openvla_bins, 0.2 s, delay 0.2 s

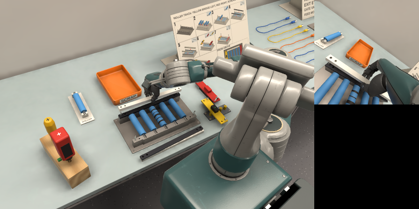R -23 -30 1057, -12 68 73, -49 -68 55, 11, tips 16 32 124, 24 58 126, 7 58 126, -10 43 56, -22 41 51. Base. Camera 865, 6 -66 -75

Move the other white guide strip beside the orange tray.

128 127 127 128 128 128 0 128 128 128 128 128 128 128 128 128 128 128 128 128 128 128 128 128 128
